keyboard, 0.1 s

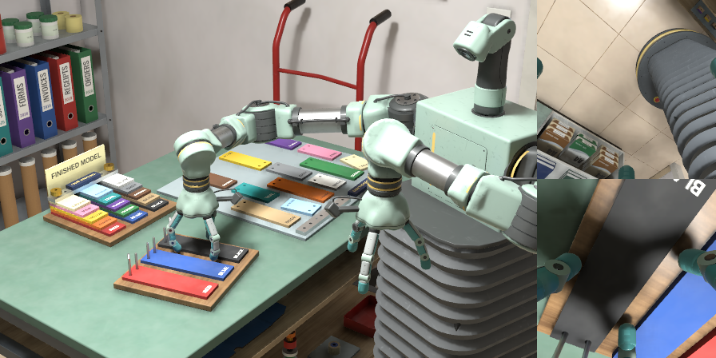R -171 963 1683, -1 100 2, -39 2 -92, 88, tips 0 -51 147, 49 28 147, -43 25 147. L 193 790 1302, 0 100 0, -53 0 85, 142, tips 0 82 147, 71 -41 147, -71 -41 147. Base. Camera 1840, -1 43 90, 100 1 0

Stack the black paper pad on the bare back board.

R> d1 r15 w1 x2 index -4 -2 0
